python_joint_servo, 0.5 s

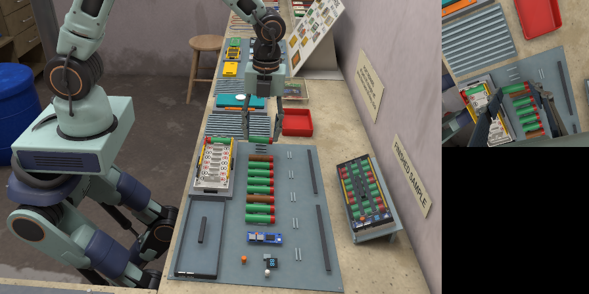R joints -1 23 7 111 -3 46 -76, 472 54 875, -1 1 -100, 100 -9 -1, 64. Torso joints 282. Camera 439 -811 1421, -7 82 -57, 100 8 -1
arm.servo_j([-0.009, 0.404, 0.127, 1.941, -0.055, 0.806, -1.318])
arm.gripper.move(0.064)
torso.move(0.282)

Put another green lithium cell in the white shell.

arm.servo_j([-0.137, 0.334, -0.010, 2.028, 0.010, 0.785, -0.662])
arm.gripper.move(0.054)
